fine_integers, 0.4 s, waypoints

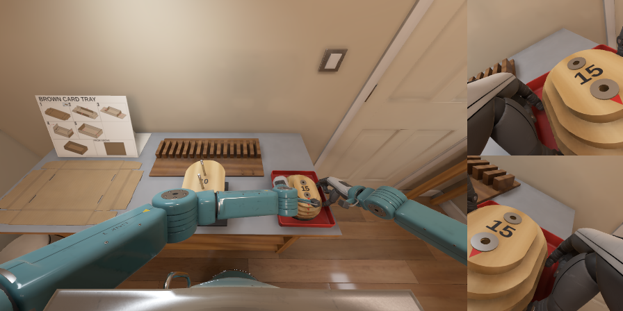R 423 -347 43, 4 28 -96, 100 -7 2, 38, tips 8 11 124, 13 85 125, 6 44 73. L 427 -202 40, 4 -27 -96, -100 -6 -2, 44, tips 7 -6 124, 12 -88 125, 6 -43 72. Base. Head 0 49. Camera 127 0 622, 66 0 -75, 0 -100 0
42255,-34657,4264,-21495,-20173,-3290,3808,797,1123,12401,1251,8477,12499,648,4386,7335,42740,-20180,4006,21403,-20294,3233,4436,668,-635,12366,1218,-8794,12495,645,-4346,7221,0,0,0,5,8497

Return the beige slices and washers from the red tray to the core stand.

42262,-33591,8253,-21336,-20156,-3497,3745,1539,1106,12474,1580,8325,12551,647,4382,7312,42429,-20906,8212,21192,-20292,3412,4339,1551,-673,12454,1507,-8681,12564,643,-4345,7209,14,-7,-3,2,8498
